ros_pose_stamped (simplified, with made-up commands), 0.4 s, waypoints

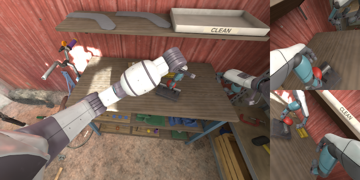R 719 -333 953, 35 -6 -94, 76 60 24, 18, tips 24 32 133, 25 85 135, 9 54 93. L 715 -86 915, 0 0 -100, -93 38 0, 75, tips 19 -4 153, 34 -100 155, 9 -99 155. Base. Camera 185 22 1439, 59 18 -79, 29 -96 0
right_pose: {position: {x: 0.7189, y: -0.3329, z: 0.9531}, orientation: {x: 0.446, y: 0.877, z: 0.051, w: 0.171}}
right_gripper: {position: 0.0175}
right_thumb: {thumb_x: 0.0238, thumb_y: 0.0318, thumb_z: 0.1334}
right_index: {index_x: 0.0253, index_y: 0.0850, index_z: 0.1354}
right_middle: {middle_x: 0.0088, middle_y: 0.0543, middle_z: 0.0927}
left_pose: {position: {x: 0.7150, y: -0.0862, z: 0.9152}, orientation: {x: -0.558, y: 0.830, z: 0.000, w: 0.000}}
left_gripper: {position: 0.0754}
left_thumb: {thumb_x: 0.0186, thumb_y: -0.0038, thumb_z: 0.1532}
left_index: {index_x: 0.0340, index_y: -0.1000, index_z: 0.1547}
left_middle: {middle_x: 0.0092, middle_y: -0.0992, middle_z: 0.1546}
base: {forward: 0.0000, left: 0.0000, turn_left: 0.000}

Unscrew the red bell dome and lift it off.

right_pose: {position: {x: 0.7190, y: -0.3331, z: 0.9526}, orientation: {x: 0.446, y: 0.877, z: 0.052, w: 0.170}}
right_thumb: {thumb_x: 0.0241, thumb_y: 0.0312, thumb_z: 0.1332}
right_index: {index_x: 0.0254, index_y: 0.0853, index_z: 0.1350}
right_middle: {middle_x: 0.0090, middle_y: 0.0543, middle_z: 0.0928}
left_pose: {position: {x: 0.7650, y: -0.1072, z: 0.9144}, orientation: {x: -0.546, y: 0.838, z: 0.002, w: 0.000}}
left_gripper: {position: 0.0634}
left_thumb: {thumb_x: 0.0225, thumb_y: -0.0161, thumb_z: 0.1532}
left_index: {index_x: 0.0341, index_y: -0.1008, index_z: 0.1544}
left_middle: {middle_x: 0.0092, middle_y: -0.0993, middle_z: 0.1546}
base: {forward: 0.0001, left: -0.0001, turn_left: 0.000}
